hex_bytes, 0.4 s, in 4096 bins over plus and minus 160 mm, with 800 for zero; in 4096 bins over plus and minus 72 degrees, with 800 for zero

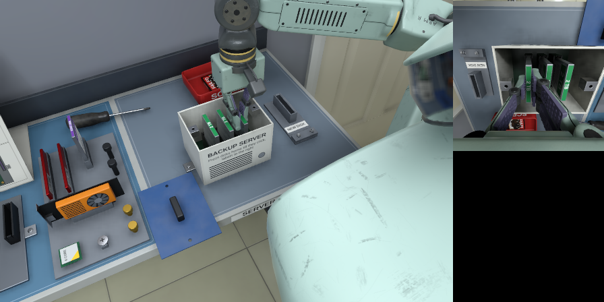R 4 509 520, 0 100 0, -91 0 -42, 9. Camera 611, -3 77 64, 100 4 0

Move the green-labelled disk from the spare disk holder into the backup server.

800800881800800800FFF
